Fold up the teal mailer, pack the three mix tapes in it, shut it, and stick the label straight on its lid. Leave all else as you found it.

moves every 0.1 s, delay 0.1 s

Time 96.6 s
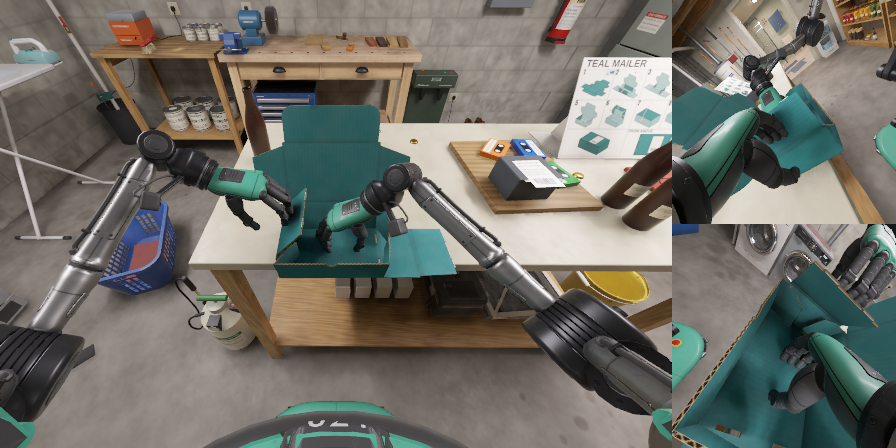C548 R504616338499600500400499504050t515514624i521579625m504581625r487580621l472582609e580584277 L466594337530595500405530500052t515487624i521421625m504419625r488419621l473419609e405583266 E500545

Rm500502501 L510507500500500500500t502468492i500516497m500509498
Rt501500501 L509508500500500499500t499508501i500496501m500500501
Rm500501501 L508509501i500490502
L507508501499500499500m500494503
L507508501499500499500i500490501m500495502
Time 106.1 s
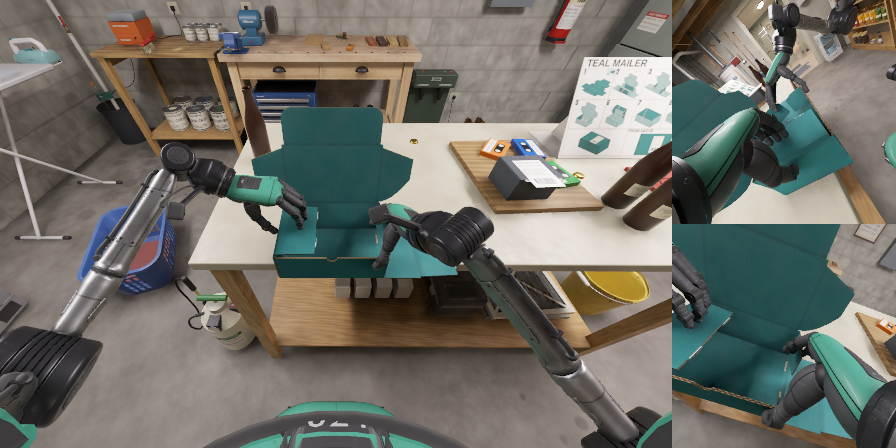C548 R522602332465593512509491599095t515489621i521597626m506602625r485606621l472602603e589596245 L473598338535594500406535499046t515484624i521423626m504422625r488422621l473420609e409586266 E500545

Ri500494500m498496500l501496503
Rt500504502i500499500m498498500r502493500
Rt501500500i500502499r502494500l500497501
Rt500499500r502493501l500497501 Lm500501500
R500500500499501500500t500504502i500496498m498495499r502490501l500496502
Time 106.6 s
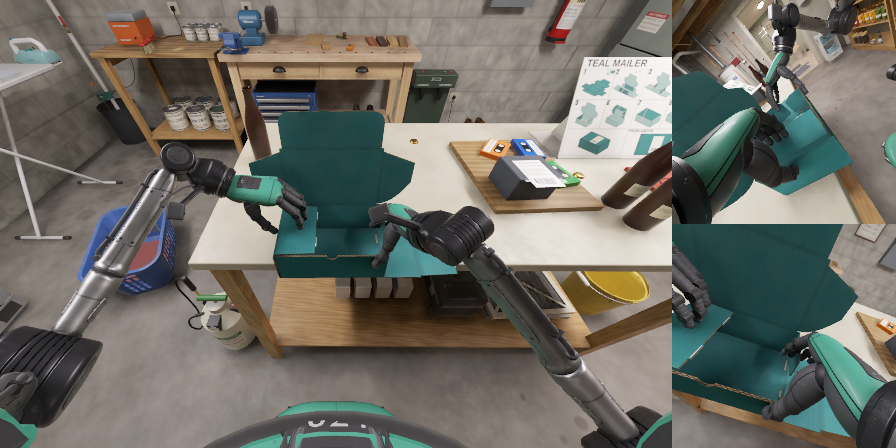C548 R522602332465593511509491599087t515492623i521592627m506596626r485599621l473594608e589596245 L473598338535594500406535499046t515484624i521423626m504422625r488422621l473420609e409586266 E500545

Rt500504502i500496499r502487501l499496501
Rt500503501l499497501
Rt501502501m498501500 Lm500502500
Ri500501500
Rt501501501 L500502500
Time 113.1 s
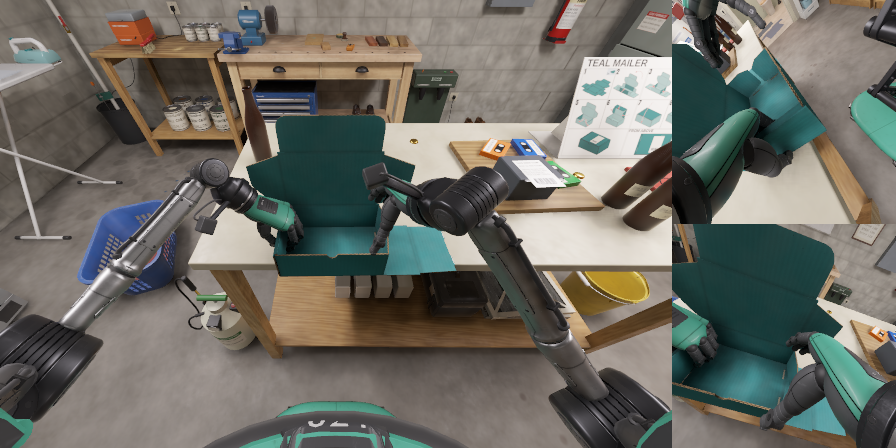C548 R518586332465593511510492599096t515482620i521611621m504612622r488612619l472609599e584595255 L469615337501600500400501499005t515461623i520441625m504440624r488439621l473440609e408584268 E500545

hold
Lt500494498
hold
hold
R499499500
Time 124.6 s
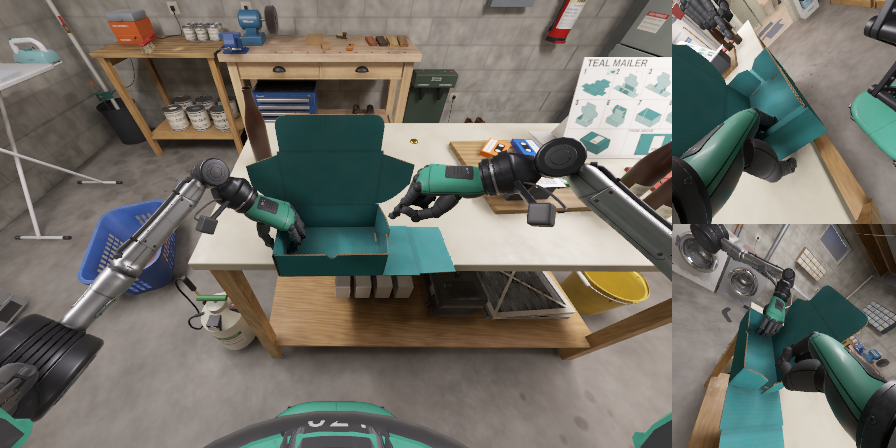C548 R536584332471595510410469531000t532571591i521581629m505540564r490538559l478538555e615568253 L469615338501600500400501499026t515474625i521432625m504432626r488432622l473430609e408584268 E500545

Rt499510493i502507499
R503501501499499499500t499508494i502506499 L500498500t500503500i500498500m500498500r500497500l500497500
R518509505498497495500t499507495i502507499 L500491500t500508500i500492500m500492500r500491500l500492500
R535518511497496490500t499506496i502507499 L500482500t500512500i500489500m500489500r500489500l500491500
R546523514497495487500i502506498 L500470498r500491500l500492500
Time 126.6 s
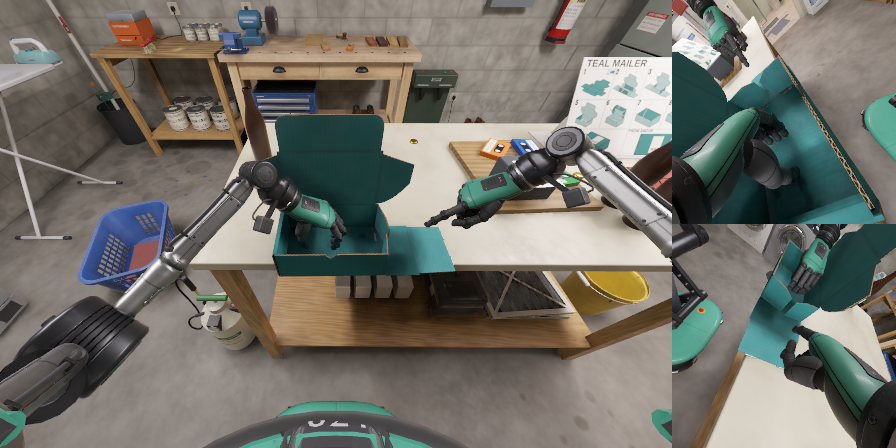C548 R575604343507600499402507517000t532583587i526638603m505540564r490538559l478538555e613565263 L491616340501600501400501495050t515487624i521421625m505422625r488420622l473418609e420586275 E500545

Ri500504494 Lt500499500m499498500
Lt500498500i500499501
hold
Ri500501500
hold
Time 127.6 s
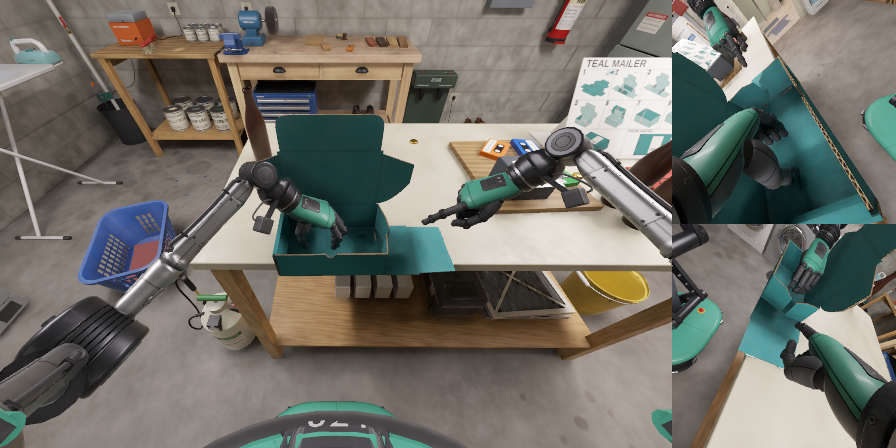C548 R574604343507600499402507517000t532583587i527644597m505540564r490538559l478538555e613565263 L491616340501600501400501495051t515487624i521421625m503420625r488420622l473418609e420586275 E500545

hold
hold
Re497505501
Re490516501 Lt500496500
Re483524502
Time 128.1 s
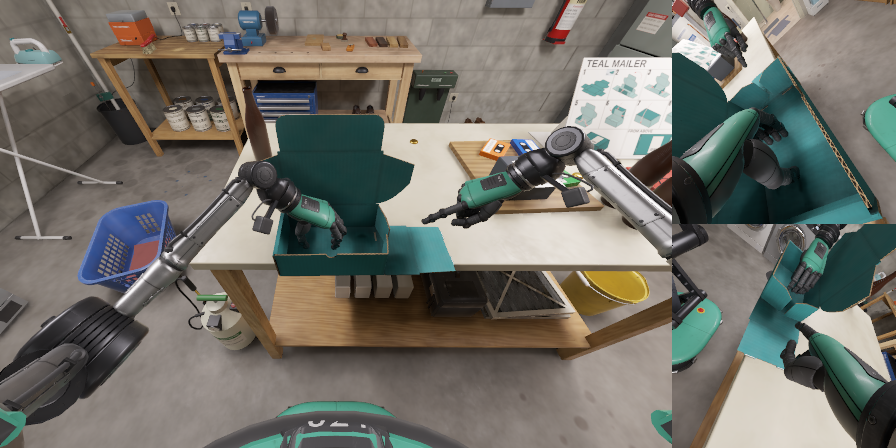C548 R575604343507600499402507517000t532583587i527644597m505540564r490538559l478538555e613565263 L491616340502600500400502495050t515487624i521421625m504421625r488420622l473418609e420586275 E500545

Re479526503
R500500502e477526504 Li500497500
Re475525506 Lt500495500
Re473524507 Li500496500
Re471521507
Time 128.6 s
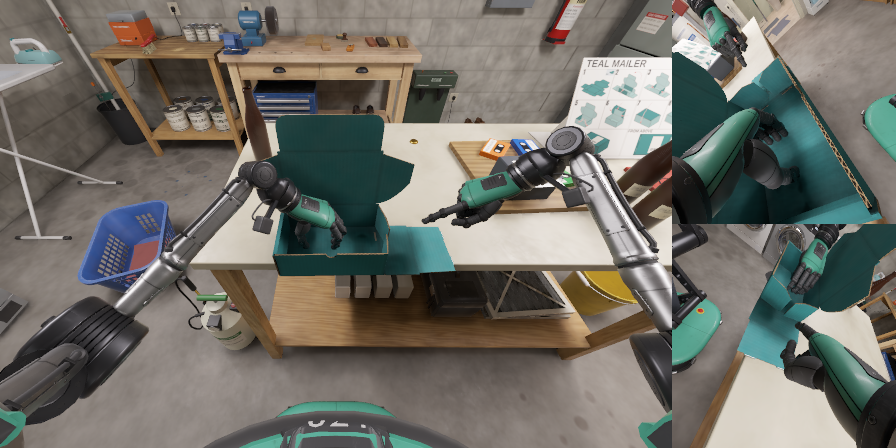C548 R575604343506600499402506517000t532583587i527644597m505540564r490538559l478538555e602578265 L491616340501600500400501495050t515486624i521421625m504421625r488420622l473418609e420586275 E500545

Re479513506 Li500497501
hold
R501501501
hold
hold
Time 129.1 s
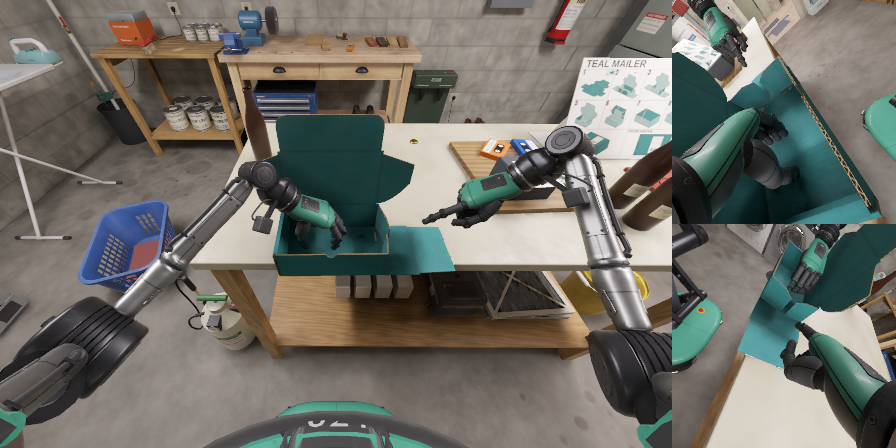C548 R575604343507600499402507517000t532583587i527644597m505540564r490538559l478538555e594584267 L491616340501600500400501495050t515486624i521421626m504421625r488420622l473418609e420586275 E500545

R496508482502506503500e511509472 L500509500
R491515461503513506500e513521443 L500507500
R489519449503517508500
R488518448503518509500
R488518449503518509500
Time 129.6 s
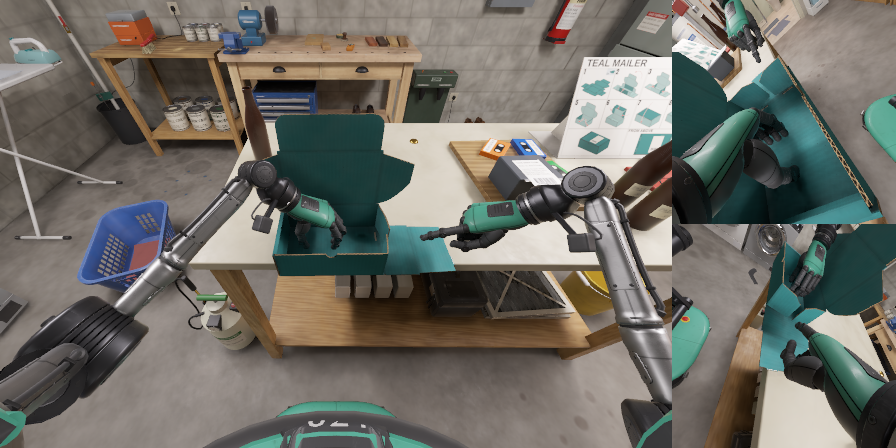C548 R571609328499600502406498534000t532583587i527643597m505540564r490538559l478538555e597590248 L491616340501600500400501495049t515485624i521421626m504421625r488420622l473418609e420586275 E500545

R488519450503517508500e473516423
R489519450503517508500 Li500496500
R489520451503517508500
R489524458503517507500
R489529469503518505500e466484438
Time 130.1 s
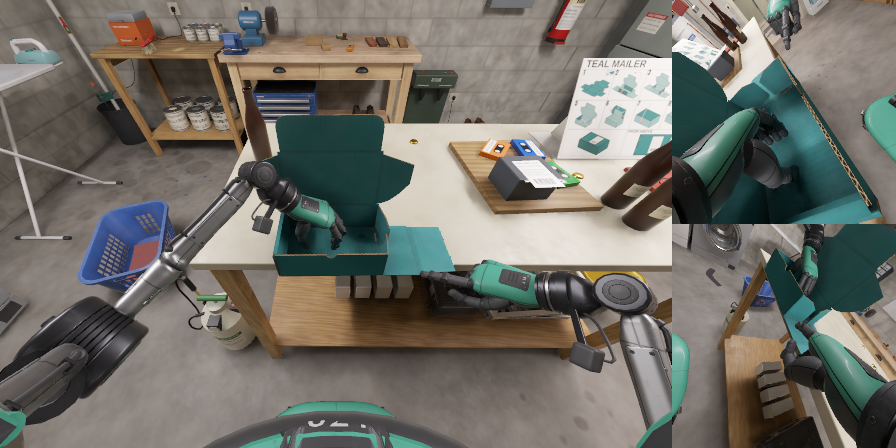C548 R564619302486598512423481561000t532583587i527644597m505540564r490538559l478538555e583597209 L491616340501600500400501495049t515485624i521420625m504421625r488420622l473418609e420586275 E500545

R489535481503518504500e478478449
R489539490503518504500e486479462 Lt500498500i500497500
R491535499503515503500e491487479
R493527507503512502500e499495492
R495513518e509503507
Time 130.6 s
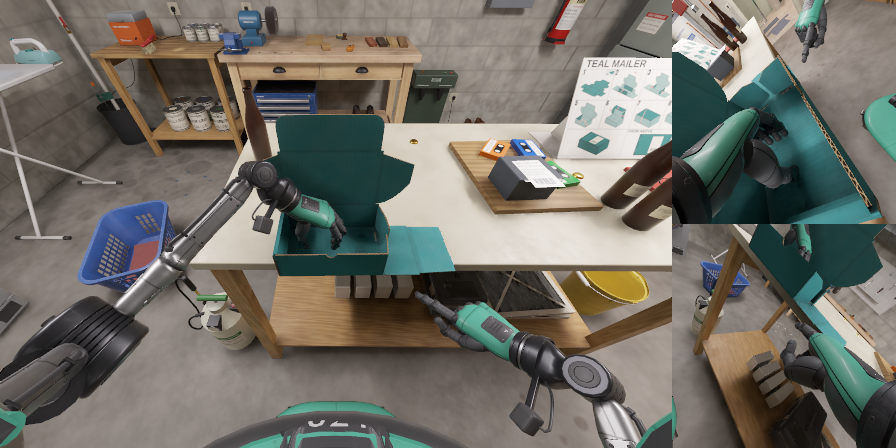C548 R559636296484596522445473579000t532583587i527643597m505540564r490538559l478538555e571589186 L491616340501600500400501495049t515485624i521420625m504421625r488420622l473418609e420586275 E500545

R498504525e512510518
R500498527500500500500
R500497522 Lt500499500
R500489515500499500500 Lt500499501
R500480510500496500500 Li500497501
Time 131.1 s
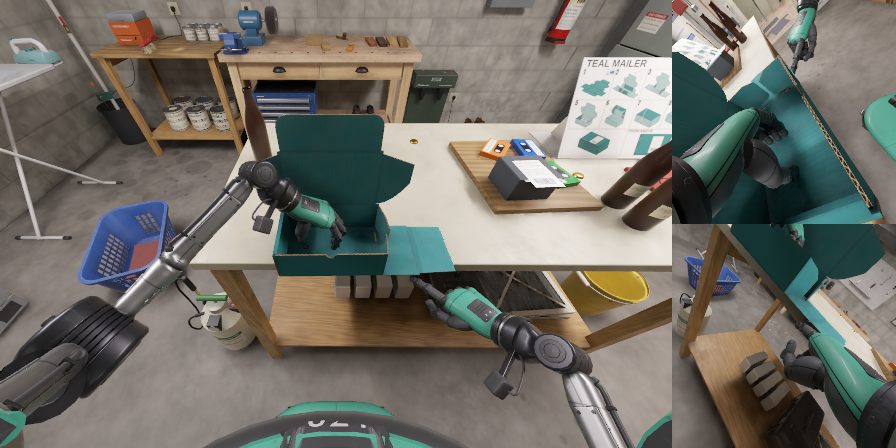C548 R558637306485596524448472581000t532583587i527643597m505540564r490538559l478538555e575593193 L491616339501600500400501495049t515485624i521420625m504421625r488420622l473418609e420586275 E500545

R502474510500492500500
R503473513500488500500i500501499 Li500498500
R502475515500484500500i500503495 Li500498500
R500478516500481501500 L499507499
R499482517500480501500i499504494 Lt500500499
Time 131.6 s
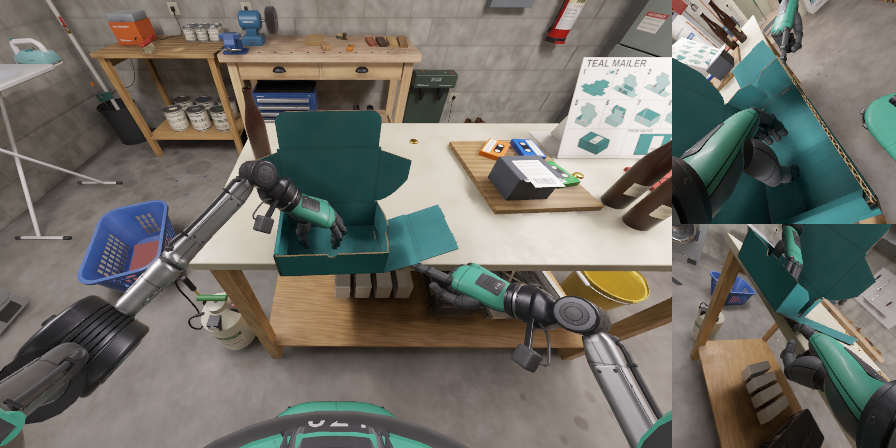C548 R559625312481596520433472569000t532583587i527641599m505540564r490538559l478538555e585594203 L491616340500600501400500495050t515485625i521419625m504421625r488420622l473418609e420586275 E500545

R499486519500480501500i499506492 Li501500500
R499489520500481501500i499506493
R499491520500481501500i500503497 Li501501500
R497492521500481501500i501499503 Lt500501500
R496492522500480500500i503496506
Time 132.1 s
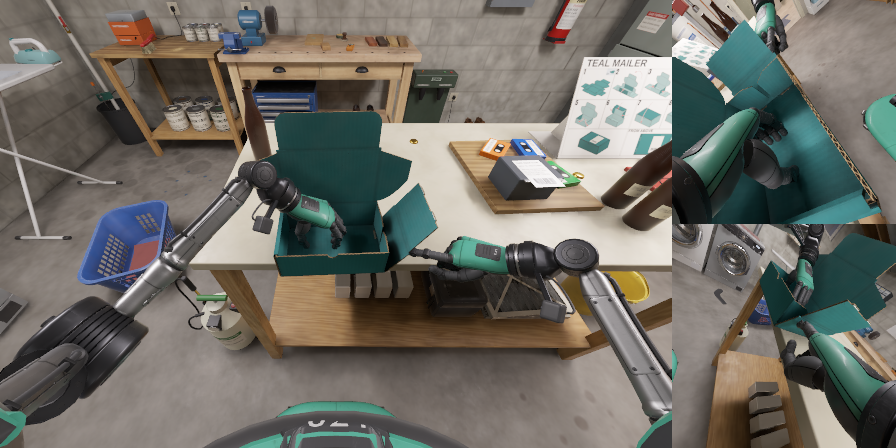C548 R558619321474596512414472542000t532583587i526645595m505540564r490538559l478538555e597593224 L491616340501600501400501495050t515485624i521419625m504421625r488420622l473418609e419586275 E500545

R494491523500480500500i503496505 Li501502500
R492490524500481500500i503498502
R489486524500482500500i502504495 Li501502501
R487482523500484500500i498504495 Lm499499501
R486478519500487500500i495504494 Li501502501
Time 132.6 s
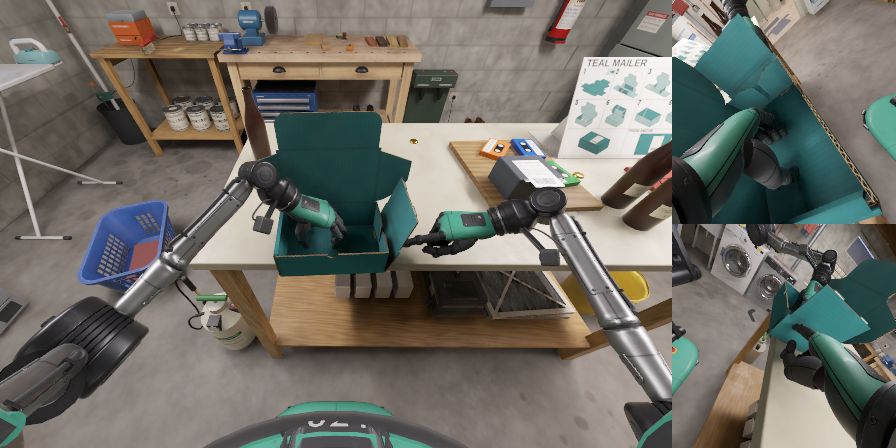C548 R554613332472596503405472510000t532583587i530640601m505540564r490538559l478538555e598589248 L491616340501600501400501495050t515486624i521420625m504421625r488420622l473418609e419586275 E500545

R486475514500491500500i493504494
R487472508500495500500i493507491 Lt500500501i501502500
R489474503i497506492
R492484501i502503497 Lm500500499
R496494501i507498504 Li501502500
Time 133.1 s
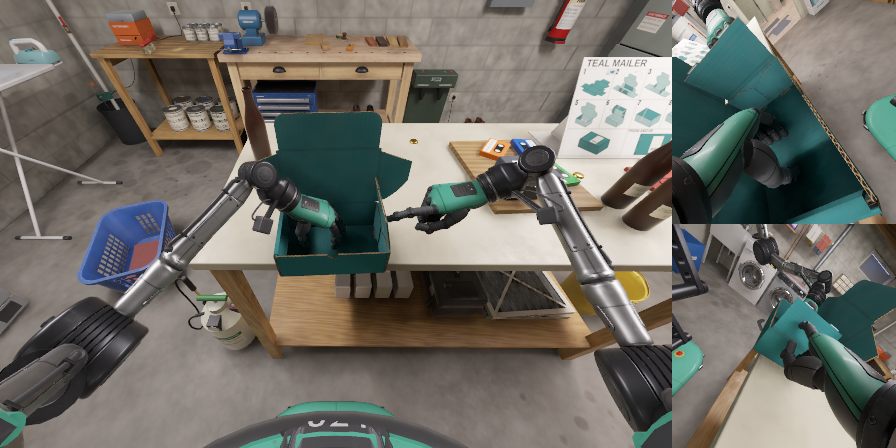C548 R548600337472596499404472499000t532583587i521646592m505540564r490538559l478538555e595585262 L491616340501600501400501495050t515486625i521420626m504421626r488420622l473418609e419586275 E500545

Ri510496506 Lt501500500
R500500500i510495506
Ri508493507 Lm500500501
Ri502495505
Ri495498502 Li500503499
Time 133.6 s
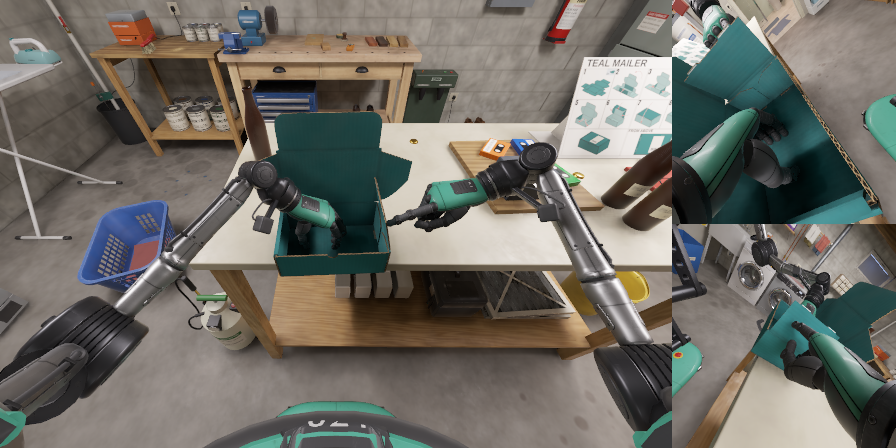C548 R548600337472596499404472500000t532583587i534640601m505540564r490538559l478538555e595585263 L491616340501600501400501495050t515486625i522420626m504421625r488420622l473418609e420586275 E500545

Ri490504495
Rt500499499i494505494
Rt500492511i496498502m500498507r500499501 Li500499500m501500500
Rt497467532i496483516m500503531r500496517l501496508 Li500498501
Rt491435539i495472522m499527554r499513549l501500532
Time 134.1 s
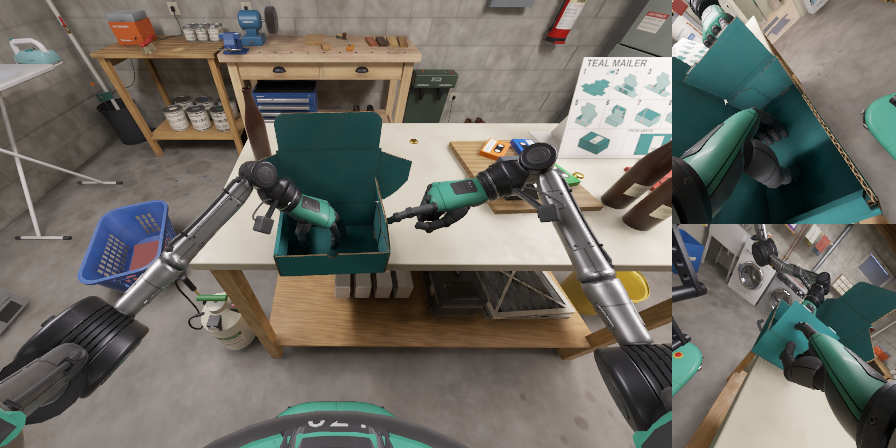C548 R548600337472596499404472499000t532579593i526640600m505539568r490537560l478538555e595585263 L491616340501600501400501495049t515485625i522423625m504420625r488420622l473418609e419586275 E500545

Rt487425526i496470520m499560551r496552560l497527551 Lt501501500i499498500
Rt487440507i498480511m499555529r498566542l491564539
Rt491462496i499490505l494561516
Ri500495502m500518500r501521499l498537496 Li500498500
Rm500510499r500512498l500514494
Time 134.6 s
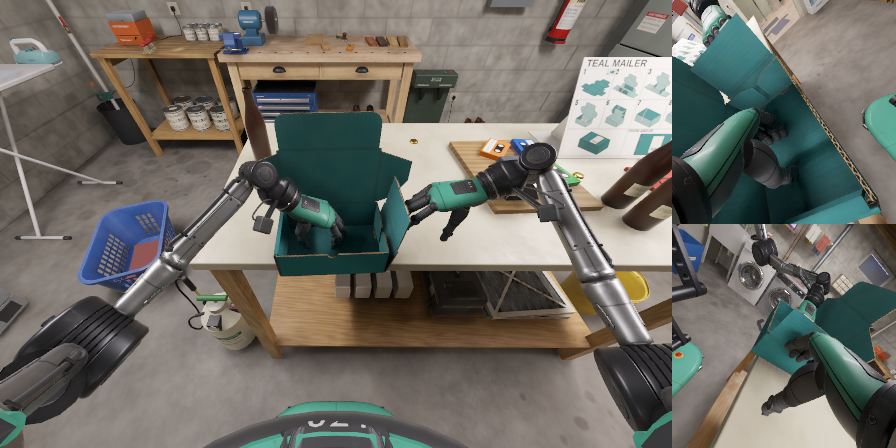C548 R548600337472596499404472500093t516493625i521605625m504597626r488598623l472595607e595585263 L491616340501600501400501495049t515485624i521422625m504420625r488420622l473418609e419586275 E500545

Ri500501500m500508499l500507496 Li500497501
R497498502500500501500t499509501i500495500m500497499r500497499l500501500
R492494505500499502500i500495501r500496500 Lt502502500m500501500
R488490507500499502500i500497500m500496500r500496500
R487489508500499502500m500496500r500496500l501497501 Li500496500
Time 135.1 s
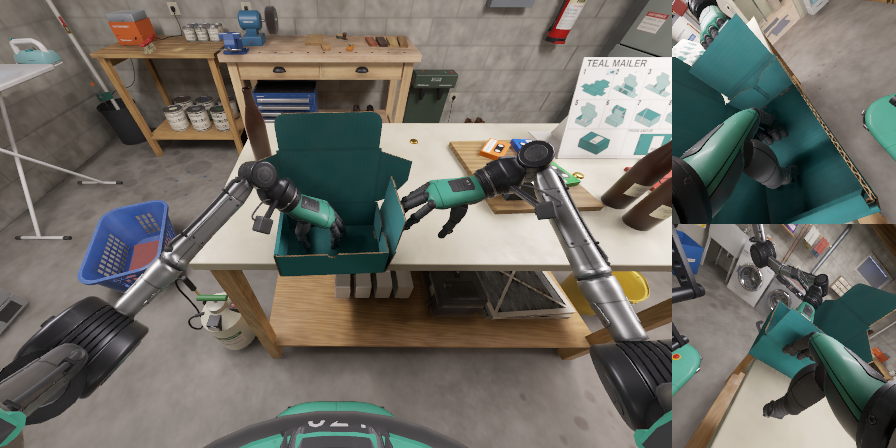C548 R546598338470595499405470499086t515496624i521596627m504600625r488601622l472601604e595585264 L491616340501600501400501495049t515485624i521422625m504421625r488420622l473418609e419586275 E500545

R487490507500499502500i500504498l501496502
R487490507500499503500i500506498l500498501
R486491506500499502500t500505501l500498501 Li500496501m500499500
R484492505t501509501i500504499m500499500
R481496503500499499500t501509501i500503499
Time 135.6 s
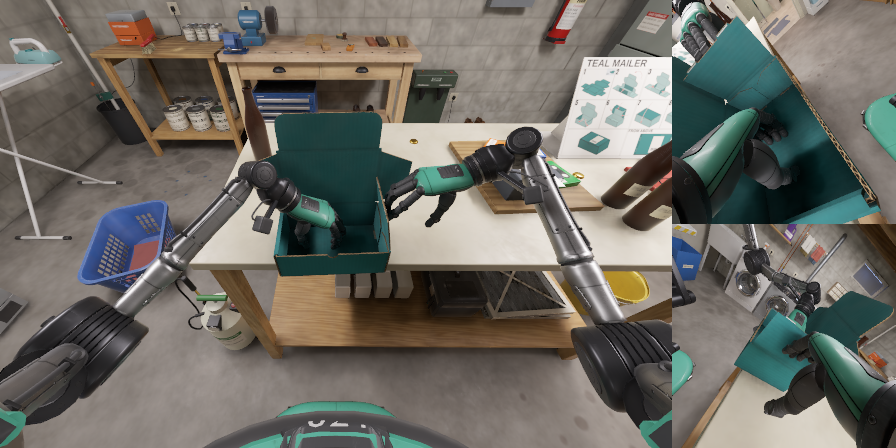C548 R539593341467594499406467497080t515500625i521595627m504596625r488597622l473596607e591584269 L491616340501600500400501495049t515486624i521422625m504421625r488420622l473418609e419586275 E500545

R479501502500500497500i500504499 Lt501502501
R478506501500500495500t500492499i500504497m500501500 Li501495500
R479510500501500494500i500507496 Li501494500
R482513500501500494500i500508495
R486516500500500494500
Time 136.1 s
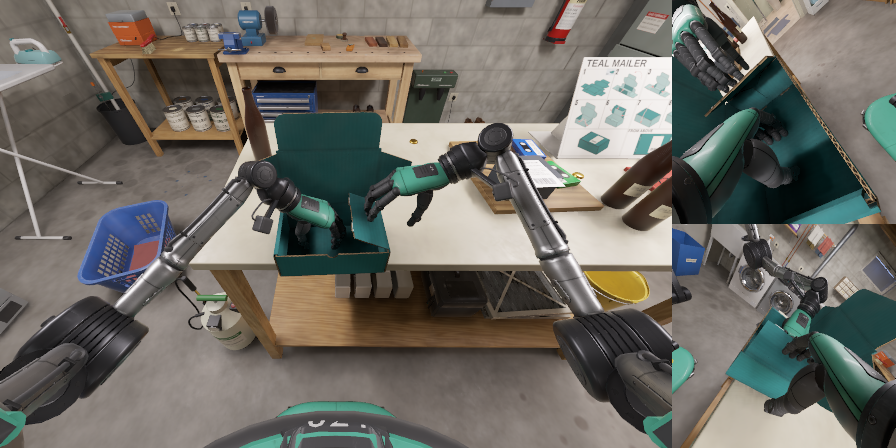C548 R529595341474596499404473496081t515499624i521596625m504594625r488597622l473595607e587584272 L491616340501600500400501495050t516486625i521420625m504420625r488420622l473418609e419586275 E500545

R490514500500500495500i500500501
R495508500500500497500m499503500 Lt500502500
Ri500497502
R500501501 Lt500503500i500497500
R500501501
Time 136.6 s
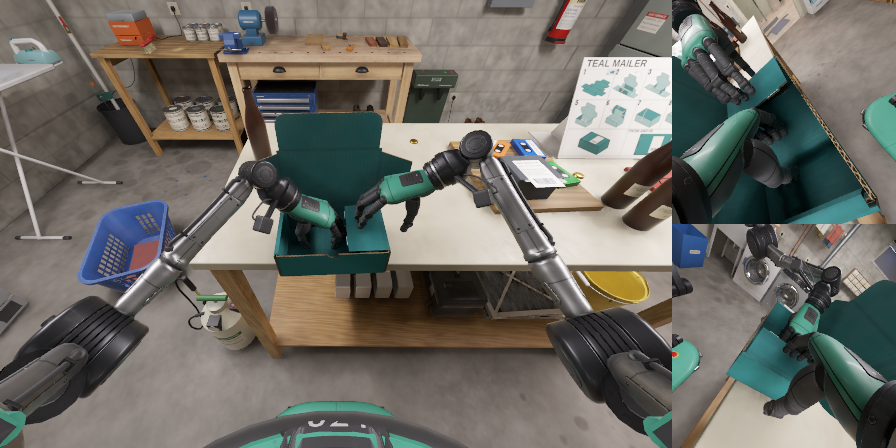C548 R526599341479598499402479496085t515497624i521597625m504597625r488597622l473595607e586585272 L491616340501600500400501495050t516485624i521420625m504420625r488420622l473418609e420586275 E500545

hold
hold
R498503501t500507500i500495500m500494500r500495500l500494502 Li500498501
R497505501500500502500t500513500i500489500m500488500r500489500l500489502
R497506501500500503500t500513500i500489500m500487500r500488500 Lt500503500
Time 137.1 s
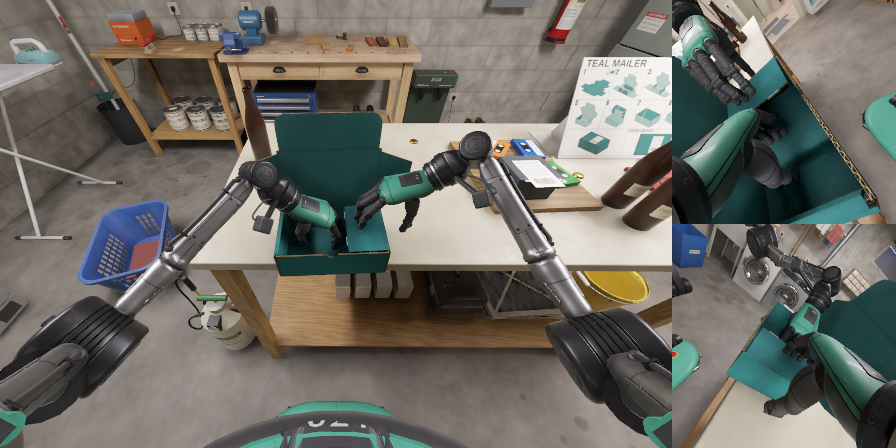C548 R525600341478598499402478496078t515501624i521594626m504595625r488594622l473590609e585585272 L491616340501600500400501495050t515486624i521420625m504420625r488420622l473418609e420586275 E500545

R497505502499500503500t500506500i500489500m500488500r500489500l500497500
R497505502499500503500t500505500i500496500m500495500r500495500l499499500
R497506501500501503500i500496500m500495500r500497500
R497507501500501503500t500503500i500499500m500499500l500498500
R497507501500500503500t500511499i500494499m500497500
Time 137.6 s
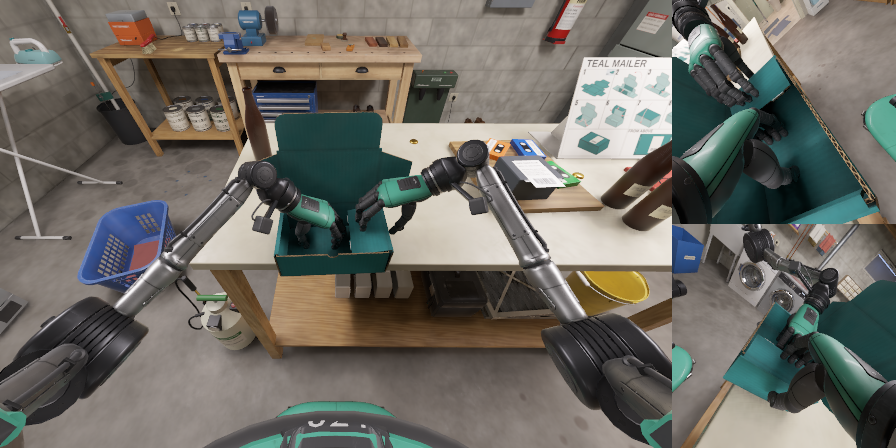C548 R524602341472596499404472497055t515512624i521582626m504583625r488582622l472583610e584587271 L491616340502600500400502495051t515486624i521421626m504420625r488420622l473418609e420586275 E500545

R496507501499500503500t500506500i500497500m500499501r500496500l500497500
R496507501499500502500
R496507501500500502500t500495501i500501501m500498501r500501500l500501500 Li500498500
R496507501500500503500t500495500 Lt500502501
Ri500501500
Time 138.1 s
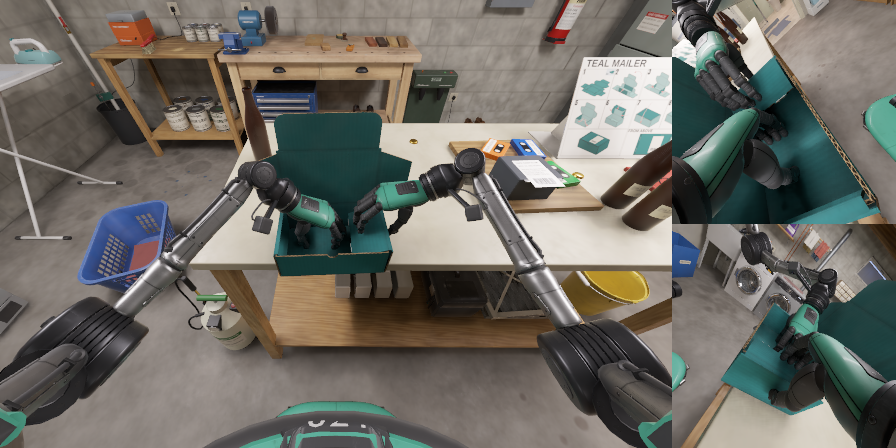C548 R522604341467594499406467497052t515514625i521580626m504581625r488580622l472582610e583588270 L491616340502600500400502495051t515486624i521421626m504420625r488420622l473418609e419586275 E500545

R498503501 Lt500501501
R499502501 Lt500502500
hold
Rm500498500
Rt500502501
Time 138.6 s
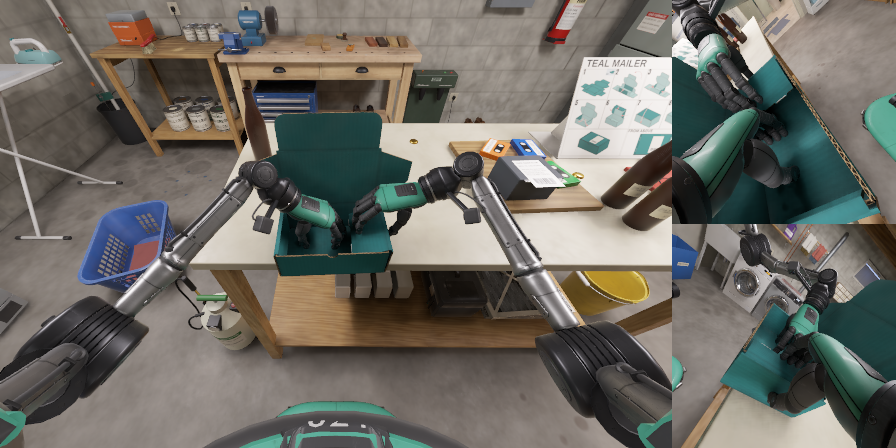C548 R521605341466594499406466497055t515511624i521581626m504581625r488581622l472583610e582589269 L491616340501600500400501495051t515486625i521420625m504420625r488420622l473418609e420586275 E500545

R500502501500500499500t500501500i500497500m500499500r500497500l500498500 Li501498500
R500506501500500494500i500495500r500495500l500496500
R501510501500500488500i500499500
R501511500500500485500t500508500i500497500m500497500r500496500l500496500
R501511500500500486500t500507500
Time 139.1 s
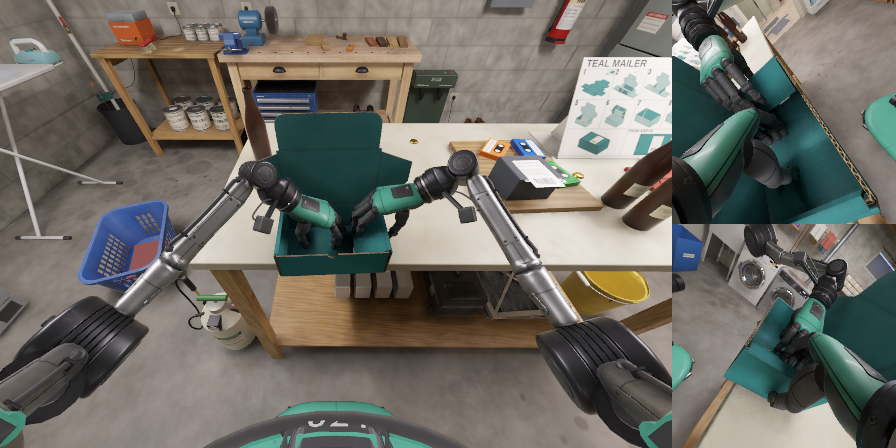C548 R522608341476597499403476497052t515512624i521579626m504580625r488577622l472579609e583588270 L491616340501600500400501495051t515486624i521420625m504420625r488420622l473418609e420586275 E500545

R501511501500500487500t500508499i500496499m500497499r500499500l500497500 Lt499502500
R501512501500500488500t500506499i500495499m500496499r500499500l500496500 Li500499500
R500512501501500490500i500495500m500496500l500496500
R500510501501500492500t500503500i500496500m500496500l500496500
R500507500500500494500t500503500i500496500m500497500r500499500l500497500
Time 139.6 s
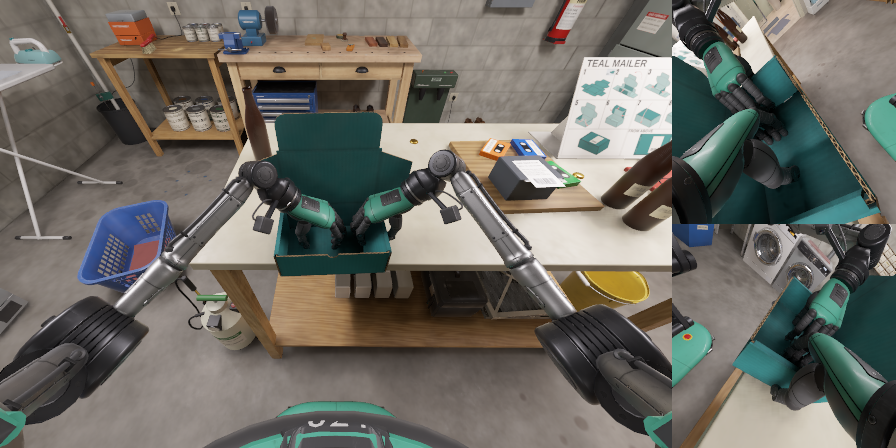C548 R523613341496600500400496497037t515522623i521574625m504575625r488575622l472573609e583586273 L491616340501600500400501495051t515486624i521420625m504420625r488420622l473418609e420586275 E500545

R500504500t500503500i500496500m500497500l500497500
Rt500503500i500496500m500497500r500499500l500497500 Lm499500500
R500501501t500505500i500495500m500496500r500499500 Li500500501
Rt500506499i500495499m500496500r500498500l500498500
Rt500508499i500494499m500496500l500497500
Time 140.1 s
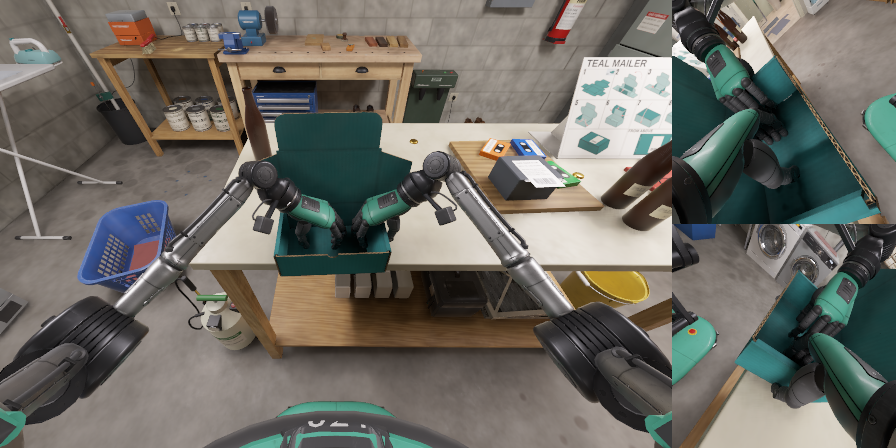C548 R523615341500600500400500497029t515525624i521570625m504571625r488574622l472569610e583586274 L491616340501600500400501495051t515486624i521421625m504420625r488420622l473418609e420586275 E500545

Lt499501500i500499500
Rt500504500i500497500r500499500l501497500 Lm501500500
Rt501508498i500496499m500497499r500498500
R500500501t501513497i500493499m500496499
R502500501t501516496i500491498m500494499r500498499l500499500
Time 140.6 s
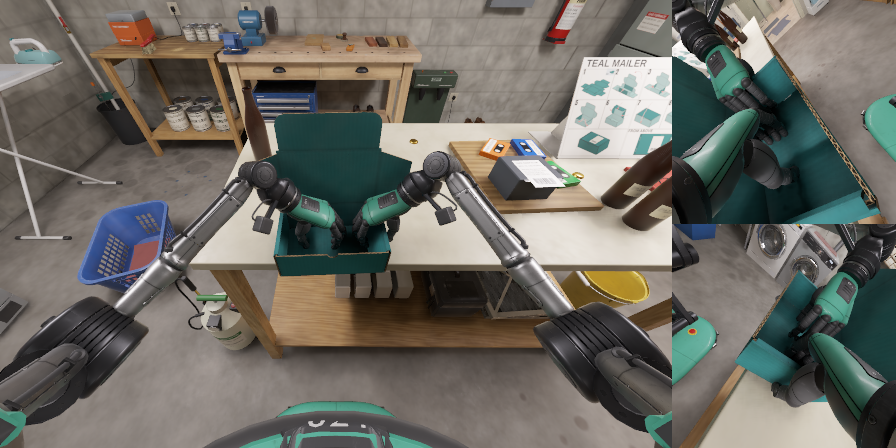C548 R523615341500600500400500497026t515527624i521567625m504568625r488571622l473565610e583586274 L491616339501600500400501495051t515486624i521421625m504420625r488420622l473418609e419586275 E500545

Rt501516496r500498499l500499500 Lt499500500
R503500501t501517495i499489497m500493498l500498500
R503501501t501518494i499488497m500492497 Li501500500
R504500501t502519494i499487497m500491497
R505500501t502519494r500499500l500498499
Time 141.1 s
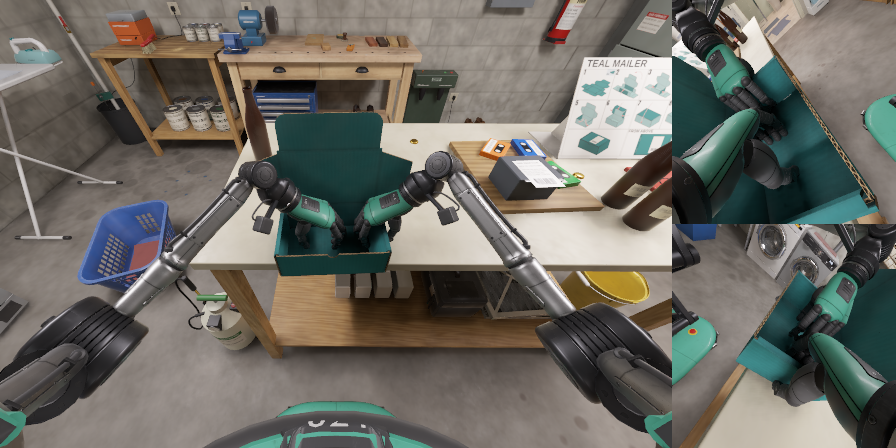C548 R524614341499600500400499497023t515529624i521567625m504568626r488569621l472564610e583586273 L491616339501600500400501495050t515485624i521420625m504420625r488420622l473418609e420586275 E500545

R505500501t502519494i500486496m501491497l500497499
R504500501t502519493i500486496m501491497
R503499501t502519493i500486495m501491497r500499500
Rt502519493i499486496 Lt499501501
Rt502519493i499487496m500493498r500498500l500498500 Li500501501
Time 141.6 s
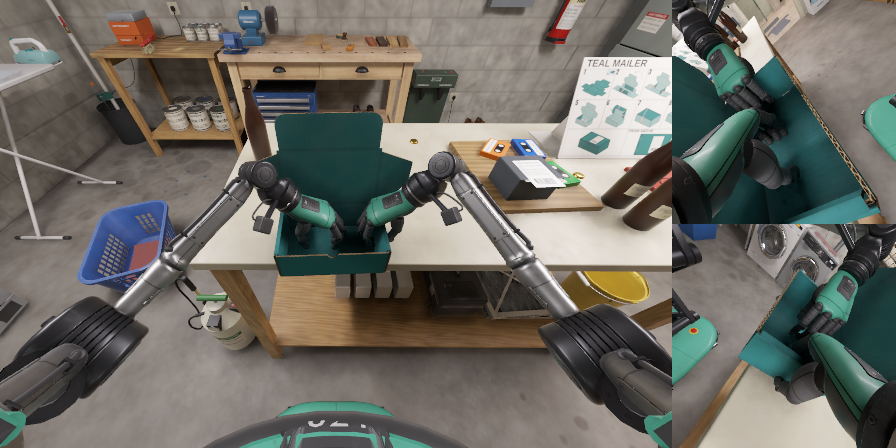C548 R526615341500600499400500497008t516537622i521559624m504561624r488568621l472561609e584585273 L491616339501600500400501495051t515486624i521420625m504421625r488420622l473418609e420586275 E500545

Rt502518493i499490497m500496499l500499500
Rt502520492i500488496m500494499r500498500 Lt499500500
Rt502521490i500487495m500493498r500498500
Rt502523490i499486495m500493498
Rt502525488i499485494m500492497r500498500l500499500 Lt499499500
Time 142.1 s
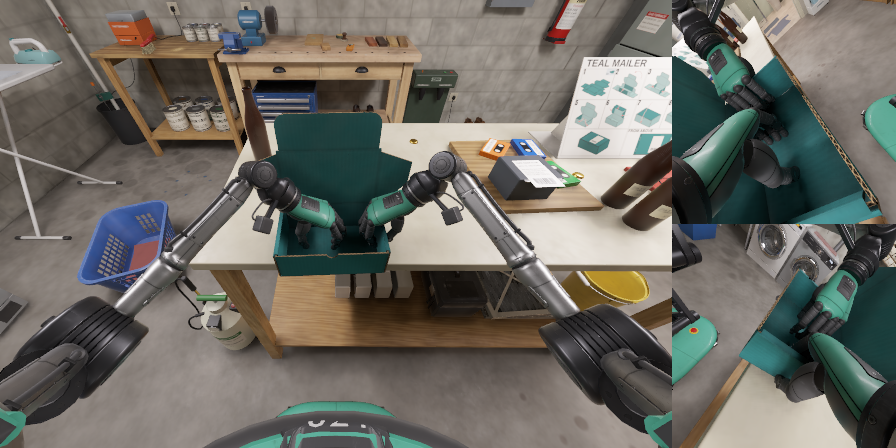C548 R526615341500600500400500497004t516539622i521557624m504558624r488565621l473560609e584585273 L491616339501600500400501495051t515487625i521421626m504421625r488420622l473418609e419586275 E500545

Rt503526488m500492497r500498500 Li500499500
Rt502524489i499486495 L497504499
R500500500t502519492i499489496m500493497 L493494498
R500501500t501516494i499490497m501494498 L489480497500498501500
Rt501513495i500491497m501495498 L486463498500494500500
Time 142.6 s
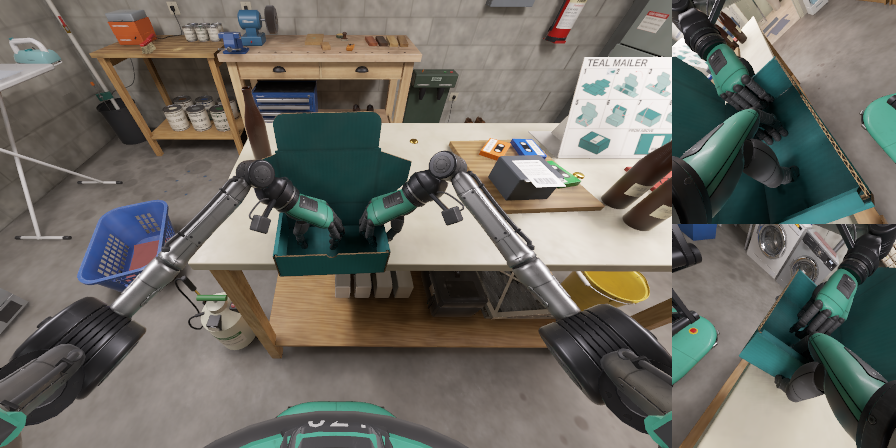C548 R526614341500600500400500497004t515539623i521557625m504558624r488563621l473559609e584585272 L489614339501600500400501495050t514486625i521420626m504421625r488420622l473418609e419585274 E500545

Rt501512496i499492497 L484454498500491500500t501500500
Rt500511496i499493497 L483453499500491500500
Ri499494498 L485459500500492500500
Rt500511496i500494498m500496498 L491474501499494500500
Rt501510497 L497488500
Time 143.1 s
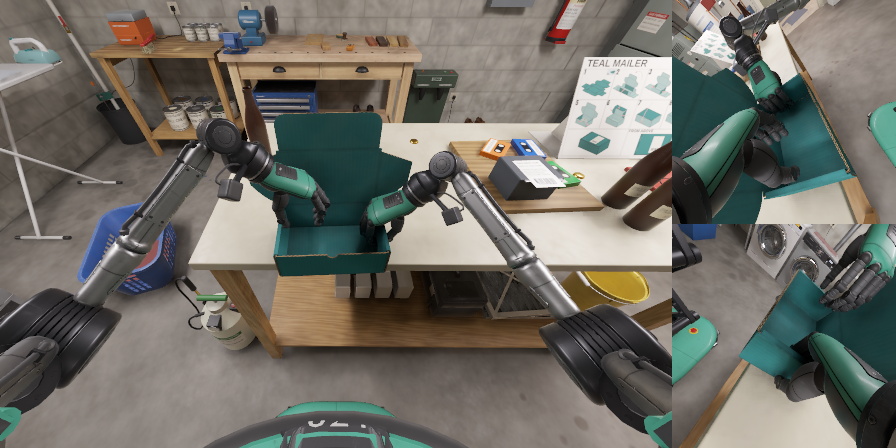C548 R526615341500600500400500497005t515538623i520557625m504558625r488563621l473559609e584585272 L482593338501600501402501481050t515486625i521420626m504421625r488420622l473418609e413581276 E500545

hold
R500501500t500509497i500494498 L500499500
hold
hold
hold
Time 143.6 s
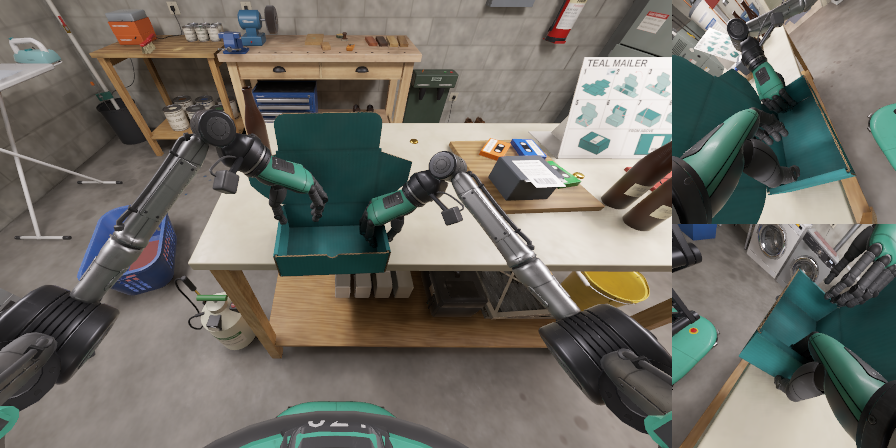C548 R526615341500600500400500497005t515538623i521557625m504558624r488563621l473559609e584585273 L481591338501600500402501479050t515486625i521420626m504421625r488420622l473418609e412580276 E500545

hold
L501500499
hold
hold
hold
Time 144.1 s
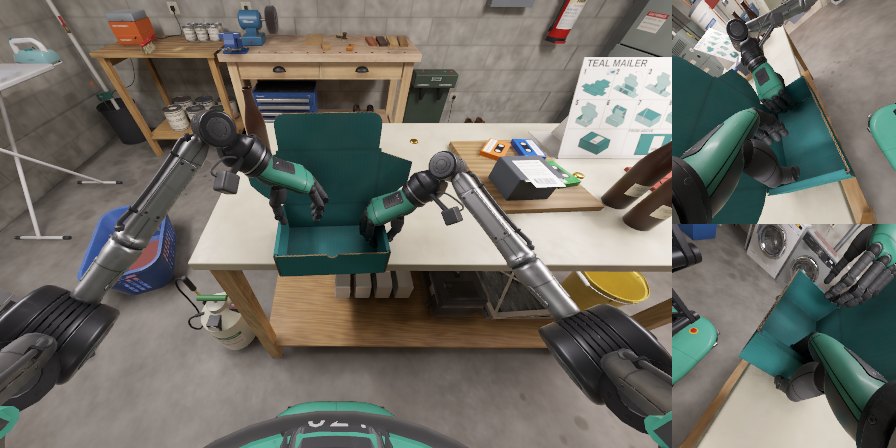C548 R526615341500600500400500497005t515538623i521557625m504558624r488563621l473559609e584585273 L481591338501600500402501479050t515486625i521420626m504421625r488420622l473418609e412580276 E500545

Lt501500500i500499500
Lt522494500i501486499m500493502r500498500
Lt545468491i502470495m499475503r499488500l498495499
Lt551445474i504451481m500452495r498468497l494485496
Lt530431459i504454475m500441480r496451487l490471487
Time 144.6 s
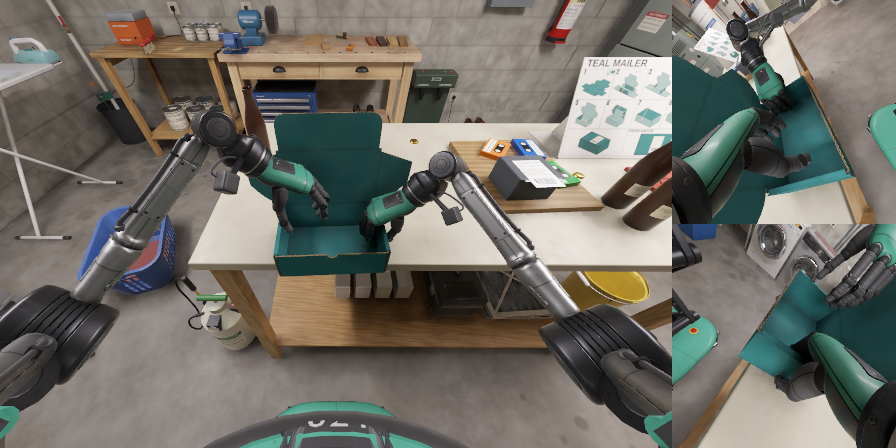C548 R526615341500600500400500497005t515538623i521557625m504558624r488563621l473559609e584585273 L481591338501600500402501479053t550469622i523398623m504403628r487412622l472415609e412580276 E500545

Rt500508497i499495498m500495497 Lt495437457i503472482m501460481r496456482l490469481
Lt483462473i501490492r497470480l494479485
Lt489488493i500496496m500491492r499491493
Lt497503504i496512510m499507505r500502502l499496496
Lt496517512i491543525m499551518r501532517l501510507
